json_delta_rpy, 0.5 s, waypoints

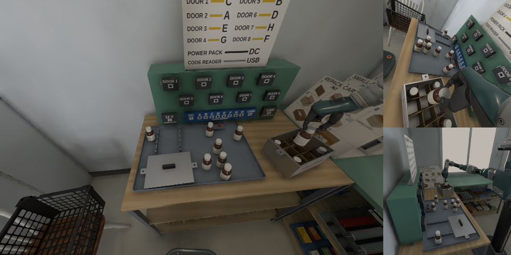R 518 -461 227, -1 0 -100, 38 92 0, 12, tips 15 28 124, 16 64 126, 7 45 63, -11 43 56, -22 42 51. Base. Camera 136 -3 579, 72 3 -69, 4 -100 0

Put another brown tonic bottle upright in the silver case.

{"arm": {"position": {"x": 3.0, "y": -6.5, "z": -64.1}, "rotation": {"roll": -0.5, "pitch": -0.4, "yaw": 0.0}, "grip": 0.00, "thumb": {"thumb_x": 1.7, "thumb_y": 22.3, "thumb_z": -6.9}, "index": {"index_x": 3.1, "index_y": -22.1, "index_z": -8.1}, "middle": {"middle_x": 0.0, "middle_y": 0.0, "middle_z": -0.1}, "ring": {"ring_x": -0.2, "ring_y": 0.2, "ring_z": -0.4}, "little": {"little_x": 0.7, "little_y": -0.8, "little_z": -0.1}}, "base": {"forward": 0.1, "left": 0.1, "turn_left": 0.0}}
